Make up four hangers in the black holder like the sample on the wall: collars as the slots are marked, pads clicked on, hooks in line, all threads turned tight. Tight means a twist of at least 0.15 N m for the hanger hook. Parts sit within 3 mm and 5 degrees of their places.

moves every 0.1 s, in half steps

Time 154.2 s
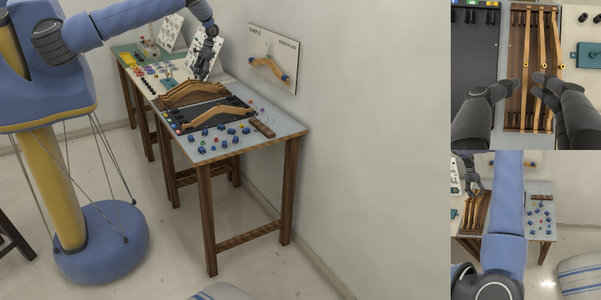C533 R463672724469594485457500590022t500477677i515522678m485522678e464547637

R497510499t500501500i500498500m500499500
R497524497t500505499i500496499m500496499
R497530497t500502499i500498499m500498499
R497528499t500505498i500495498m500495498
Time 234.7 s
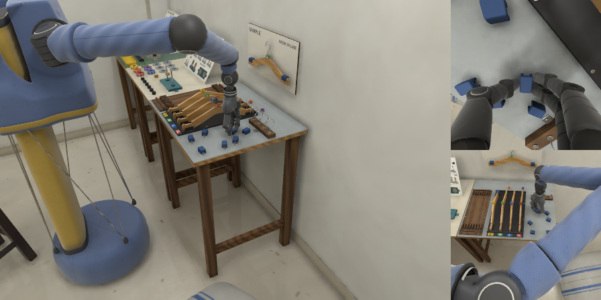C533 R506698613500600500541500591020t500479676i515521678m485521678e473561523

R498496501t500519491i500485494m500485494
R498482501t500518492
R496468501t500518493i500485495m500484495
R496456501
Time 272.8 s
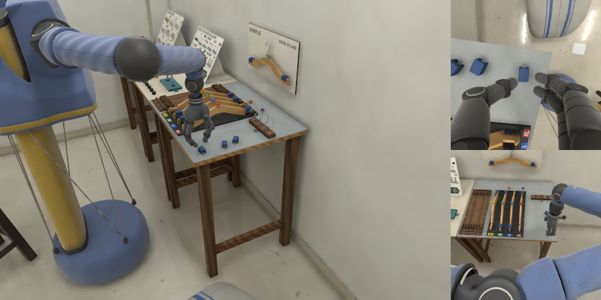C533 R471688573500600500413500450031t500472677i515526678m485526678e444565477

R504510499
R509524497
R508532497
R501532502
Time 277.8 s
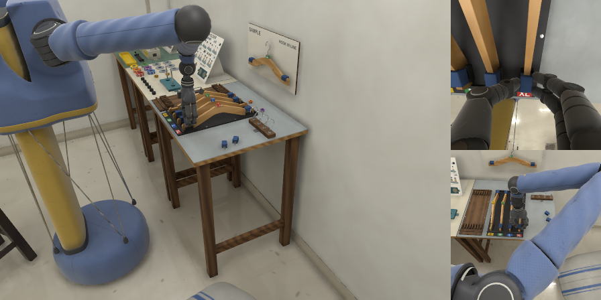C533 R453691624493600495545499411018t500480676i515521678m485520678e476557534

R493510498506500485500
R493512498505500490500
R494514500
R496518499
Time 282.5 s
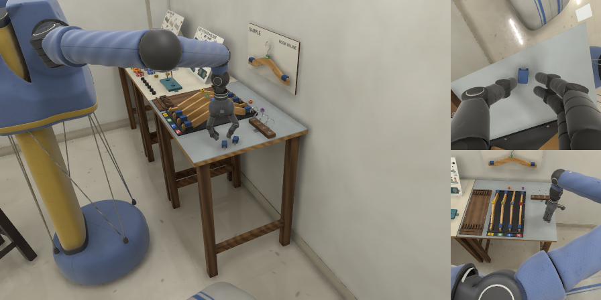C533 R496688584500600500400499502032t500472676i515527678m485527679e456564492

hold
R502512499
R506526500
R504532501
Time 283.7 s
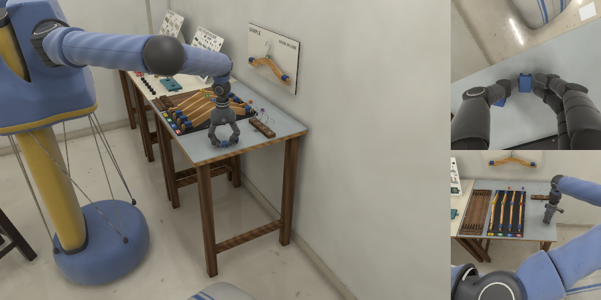C533 R497698584500600500400500502027t500475676i515525678m485524678e458568494

Rt500505500i500495500m500494500
Rt500505500i500495500m500495500
Rt500500501i500495500m500499500
Rt500503499i500498499m500497499
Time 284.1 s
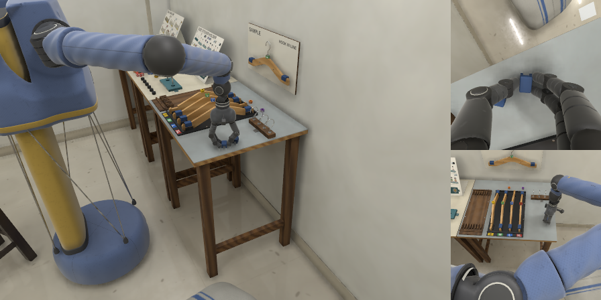C533 R497698584500600500400500502022t500477677i515521679m485521678e458568494

Rt500511495i500493497m500492497
Rt500518492i500488495m500487495
R498488501t500519492i500486495m500485495e501494502
R496476501e496488495
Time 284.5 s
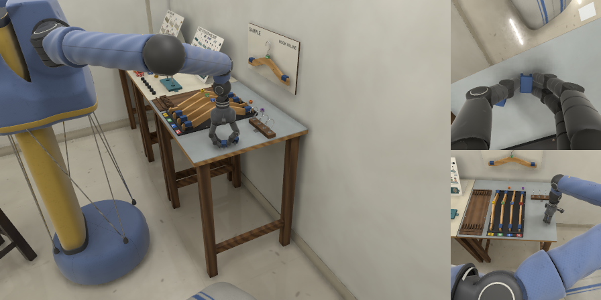C533 R498697584500600500400500502018t500479676i515521678m485520678e458568494

R497462503i500486495m500485495e493484492
R495452504
R488438515498506501500
R477430531498512501500
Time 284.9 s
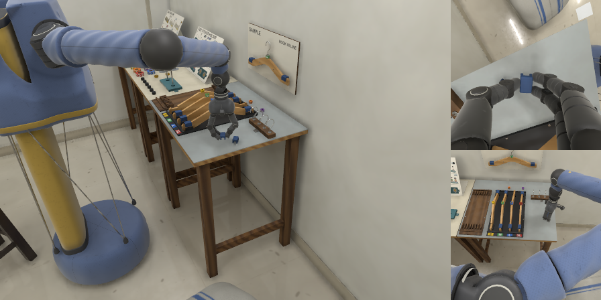C533 R496686586500600500400500505018t500479676i515521678m485520678e457564493

R461436549497518499500
R447454568497524499500e525478542
R436478580496528501500e536480564
R432492586497530503500e541490571
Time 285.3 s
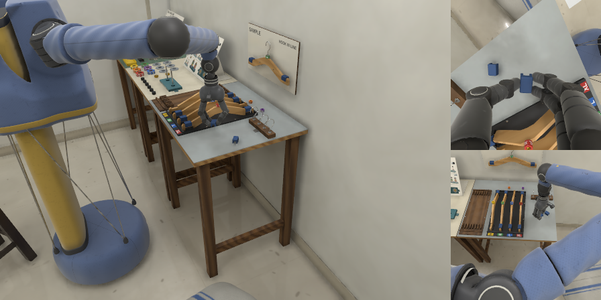C533 R485678601500600498403501523018t500479676i515521678m485520678e462558502

R431500584497530503500e539498573
R433498584498530501500e537476585
R432498582498530501500e533466592
R433496584499530503500e531478593
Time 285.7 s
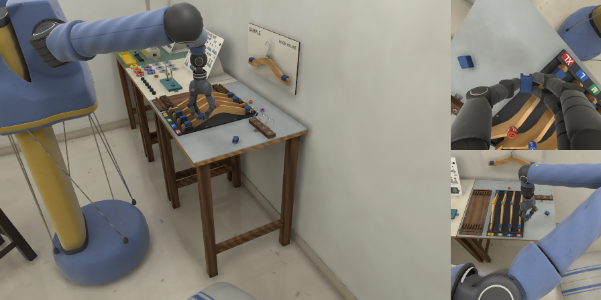C533 R471679619499600496410501544018t500479676i515521678m485520678e470553521

R433500584499530503500e530500585
R433500584499530503500e528504590
R432502582499530503500e524504591
R434498585499530503500
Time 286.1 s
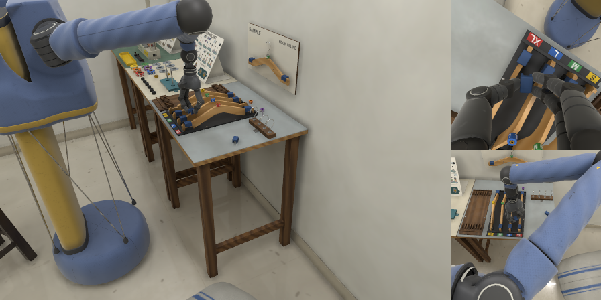C533 R457679637497600495422501563018t500479676i515521678m485520678e477552542

R431500584499532503500
R433500584499532503500
R435500583499530503500e513514589
R433500584499530503500e509508590
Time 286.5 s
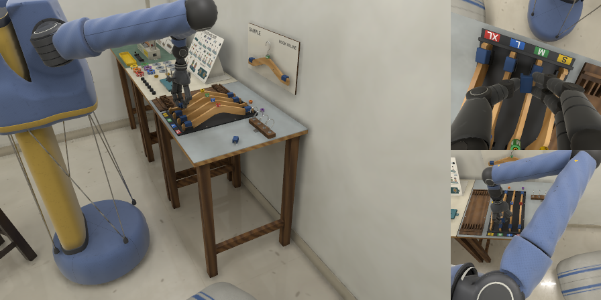C533 R443680655494600494439501579018t500480676i515521678m485520678e480554564

R436502580501528502500e504514587
R439504575501526502500e503522577
R449510561501522504500e500526563
R462518544501516502500
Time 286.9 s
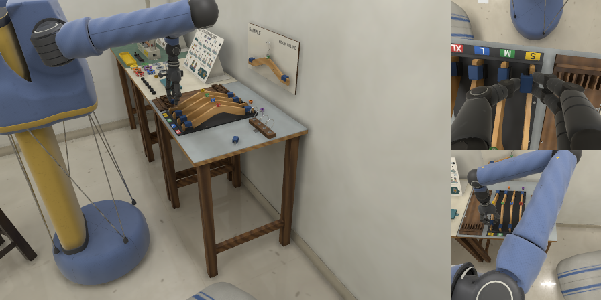C533 R431682670491599495455500589018t500480676i515521678m485520678e481557583

R481514525501510502500
R491508509
hold
hold
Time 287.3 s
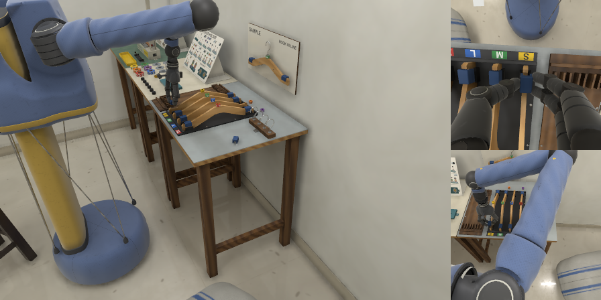C533 R430684672490599495457500590018t500480676i515521678m485520678e481560586

hold
R497502499502500499500
R499506496
R499510496502498499500
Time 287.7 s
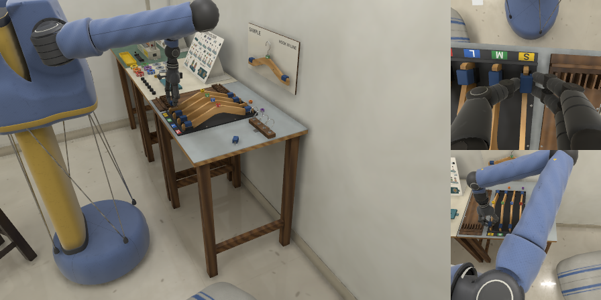C533 R430685671490599496457499590018t500480676i515521678m485520678e481560585

R500510500
R498514501
R496516501
R496516501
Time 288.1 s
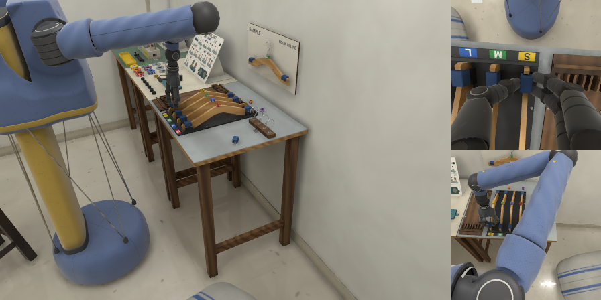C533 R430688671490599497457499590018t500480676i515521678m485520678e482563585

R498512501
R501506502
R503502503501502497500
R501502502503502491500
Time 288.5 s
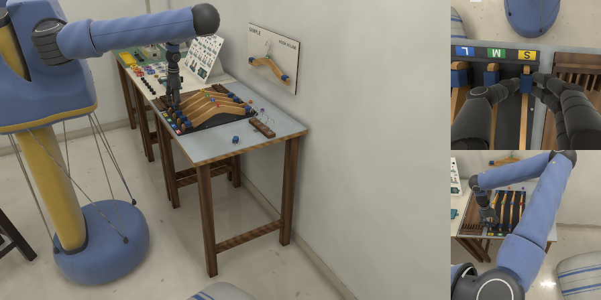C533 R431690672492600497457499590018t500480676i515521678m485520678e482565585

R496506499506500485500
R494510500506498487500
R494512500505500490500e501504502
R496514499e501506502
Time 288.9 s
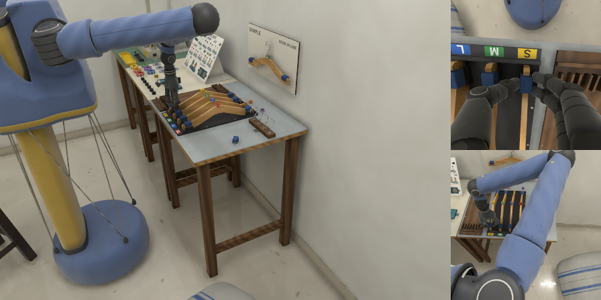C533 R430692672500600501457499590018t500479676i515520677m485520678e482564587

R496518499
R496518499
R496514499
R496510499
R496504499
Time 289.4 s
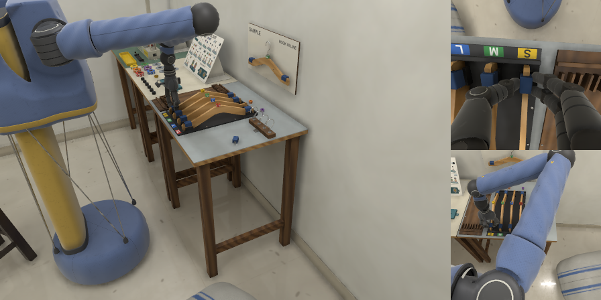C533 R431692672501600501457499590018t500479676i515520677m485519677e482564587

R496500499
R496496499
R496494499
hold
hold
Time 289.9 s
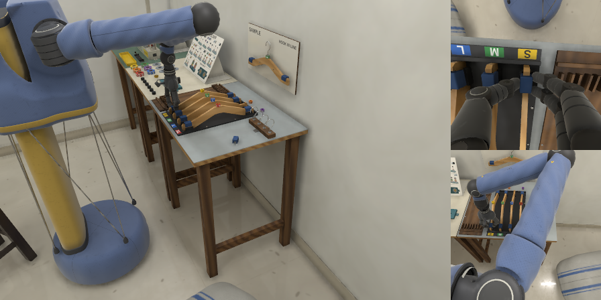C533 R430692671500600501457499590018t500479676i515520677m485520678e482564587

hold
Rt500514495i500489496m500489496
Rt500505499i500496499m500496499
Rt500499500i500501500m500501500
Rt500498500i500502500m500502500
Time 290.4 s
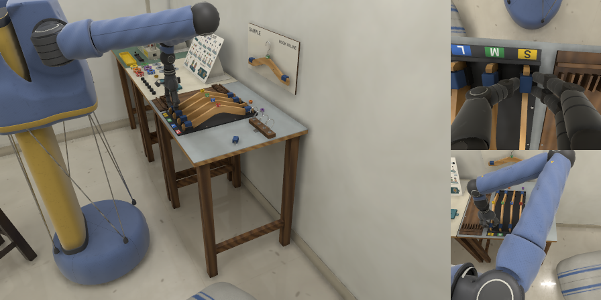C533 R430692671500600501457499590021t500478676i515521678m485521678e481564587

Rt500497499i500503500m500503500
Ri500503500m500503500
Rt500498500m500503500
Rt500498501i500502500m500503500
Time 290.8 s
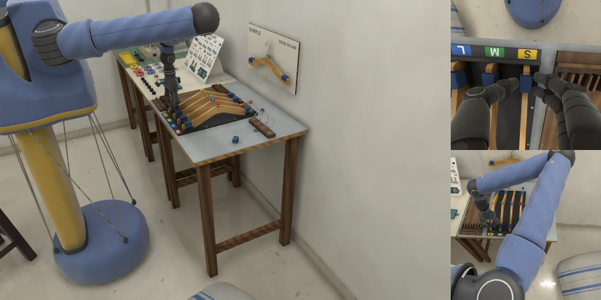C533 R430691671500600501457499590027t500475676i515524678m485524678e481564587

R496494501t500498501i500502500
R498472501
R501448497500498500500t500499500m500501500
R518444479500492500500t500499500e497458454
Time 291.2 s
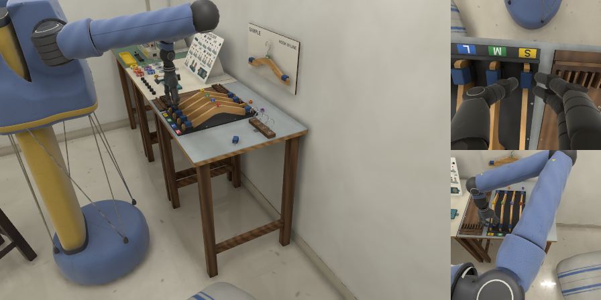C533 R431686671500600501457499590031t500473676i515526678m485526678e481560585

R539456458500486500500e497464429
R560470440500482500500e499476401
R571484430498478501500e497490391
R576492426498476501500e493496391
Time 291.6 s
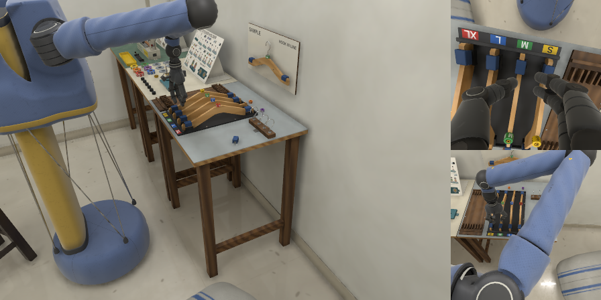C533 R442679659500600501445499584031t500472676i515526678m485527678e481554566

R575494427498474501500e490498389
R575492427499474498500e485496393
R575494427499476498500e482496401
R576494426497476499500
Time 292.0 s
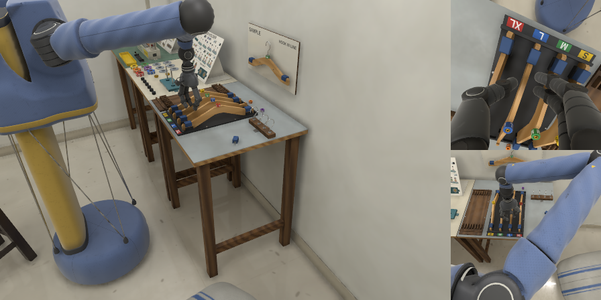C533 R459679643500600502430499572031t500472676i515526678m485527678e477553544

R576494424497476499500
R575492427500476500500
R576492424500476500500e473500418
R576494424497474499500
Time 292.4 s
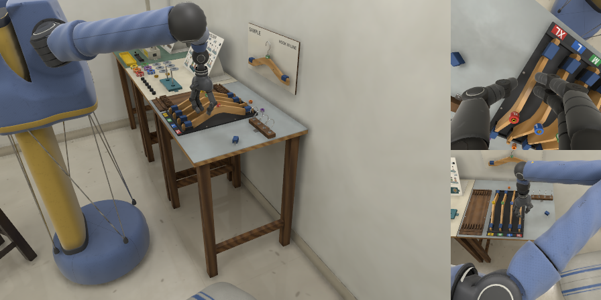C533 R476678626499600501418498558032t500472676i515526678m485527678e472553525

R575492427497474497500
R575494427499476498500
R575494427499476498500e474504441
R576498424497476499500e478502453
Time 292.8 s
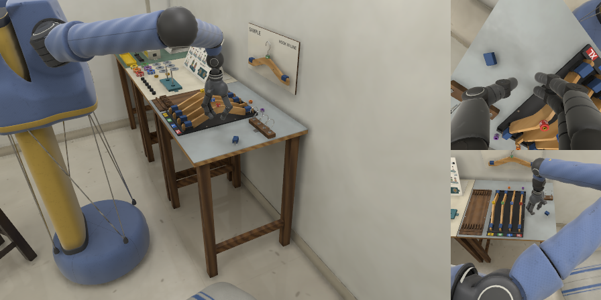C533 R493677609499600501409499541032t500472676i515526678m485527678e466554512

R575502427497476499500e481502462
R563522437499478498500
R552540449499482498500
R532546468499490498500
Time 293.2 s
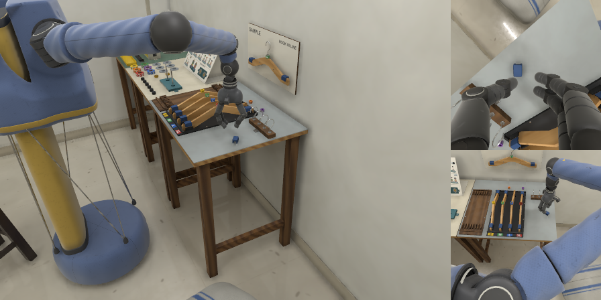C533 R507682595499600501403499526032t500472676i515526678m485527678e463556505

R513542487
R501524497499498496500
hold
R496496501499500498500
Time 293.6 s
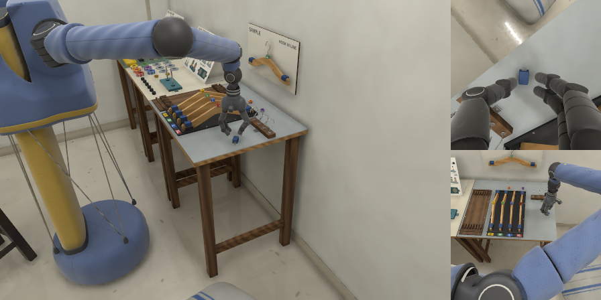C533 R509688593500600500403500524032t500472676i515526678m485527678e464559505

hold
R499500503
R503512503
R505524503e508510510
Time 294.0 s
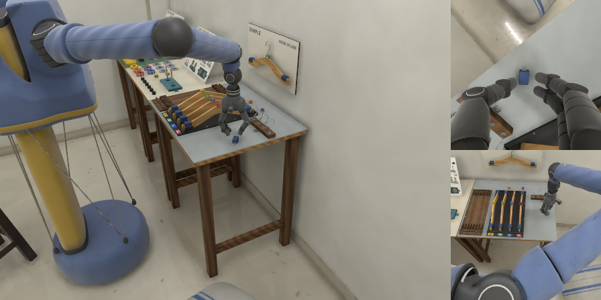C533 R510689593500600500403500524032t500472676i515526678m485527678e464560506

R504530501
R500530500
R496528499
R496520501
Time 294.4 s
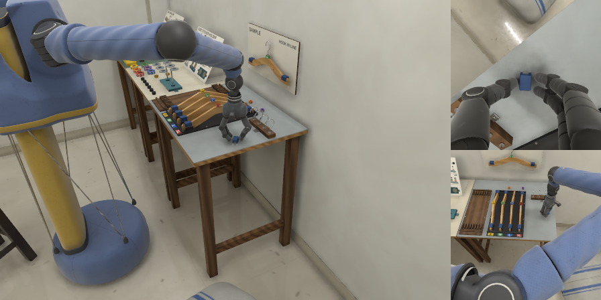C533 R510697593500600500403500524032t500472676i515526678m485527678e466562507

R498508501
hold
hold
hold
Rt500505500i500495500m500495500
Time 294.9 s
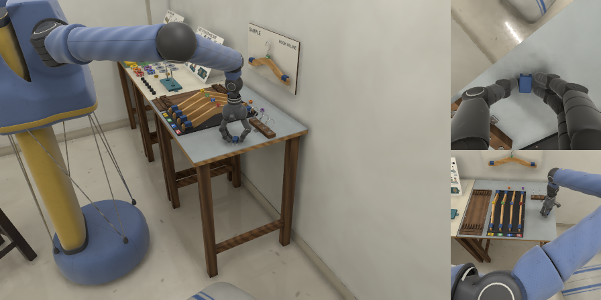C533 R510698593500600500403500524032t500472676i515526678m485527678e466563508

hold
Rt500505500m500495500
R496498501t500505500i500495500m500495500
Rt500499500m500498500
Rt500503499i500498499m500497499
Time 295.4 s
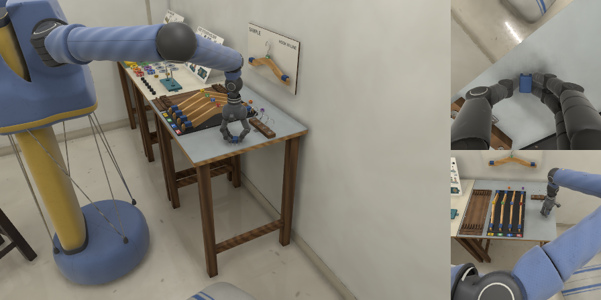C533 R510698593500600500403500524022t500476677i515520678m485521679e466563508

Rt500511496i500494497m500492497
Rt500519493i500489496m500487495
R498490501t500520492i500487495m500486495
R498476501i500486495m500485495
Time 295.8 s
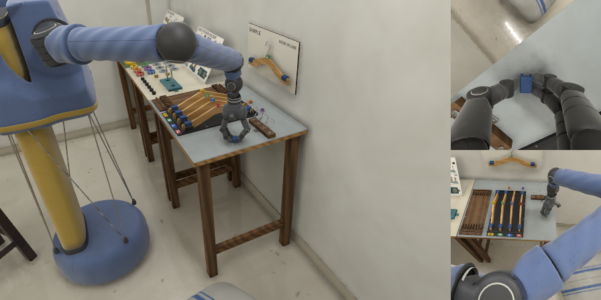C533 R510697593500600500403500524018t500480676i515520677m485520678e466563507

R499464511500502500500
R500458525500508500500
R504458549502516499500e513480534
R507460578502522499500
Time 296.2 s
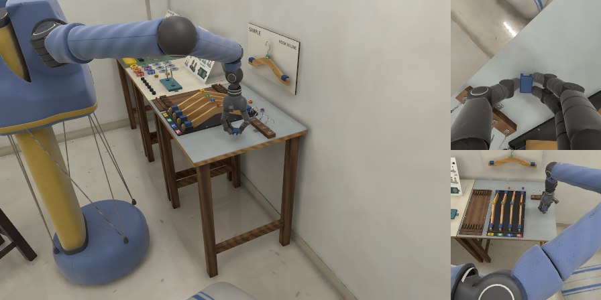C533 R511689600500600501405500532018t500480676i515520677m485520678e466559510

R510464598502528499500
R510468606504532499500
R508472607503534497500
R509472609503534497500e529498581
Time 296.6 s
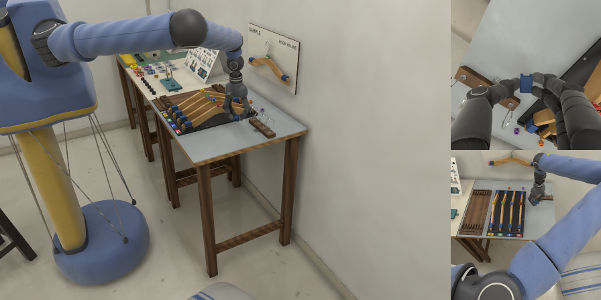C533 R514683623502600503415500553018t500480676i515520677m485520678e473558526

R512470610503534497500e527494586
R510470611503532497500e524494589
R510472611505532496500e520502586
R510470611505534496500e518504585
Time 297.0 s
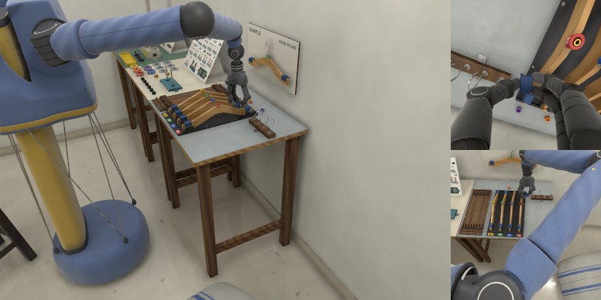C533 R517677647504600504431500573018t500480676i515520677m485520678e478556545

R509474609503534495500e515506590
R510476611503534495500e513504601
R510492604503530495500
R508518592503526495500
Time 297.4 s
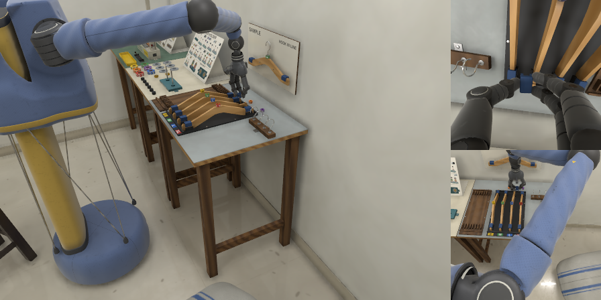C533 R520675669508600504450500587018t500480676i515520677m485520678e481556565

R503542566503520497500
R501548535501512497500
R499536511
R498514501
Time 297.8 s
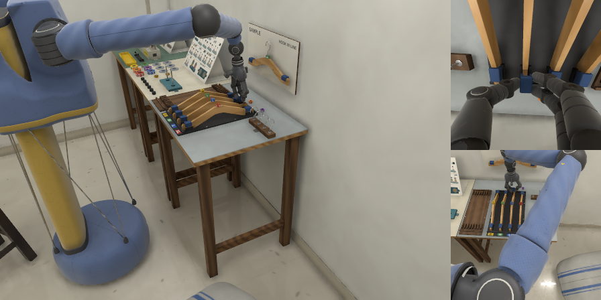C533 R521684676509600504458500591018t500480676i515520677m485520678e482563576

R497500499
hold
hold
R499502498504500499500
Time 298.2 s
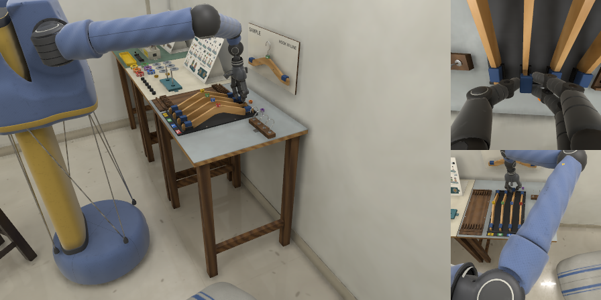C533 R521684676509599504457500590018t500480676i515520677m485520678e482564575

R499506496
R498508494502498499500
R496510501502498499500e501506502
R496512501
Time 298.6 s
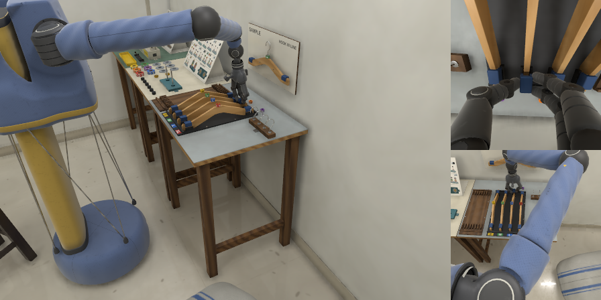C533 R521687676510599506457498590018t500480676i515520677m485520678e482565573

R496512501
R498514501
R498512501
R496506499
